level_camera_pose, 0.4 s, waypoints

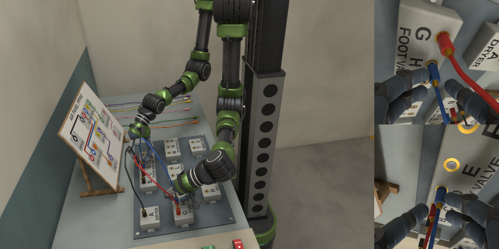R -229 740 908, 2 87 -50, 88 22 42, 18, tips 0 -18 145, 12 18 147, -12 17 147. L -77 739 694, -36 87 35, -90 -22 -37, 18, tips 0 18 145, 12 -17 147, -12 -18 147. Base. Camera 822, -3 54 84, 100 6 0
R443685477502587450588522542018t500500500i500500500m500500500 L481685424464587535410478463018t500500500i500500500m500500500 B500500500

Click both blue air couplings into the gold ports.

R442685478502587450588522542010t500504500i500495500m500495500 L480685423464587535410478463009t500495500i500505500m500505500
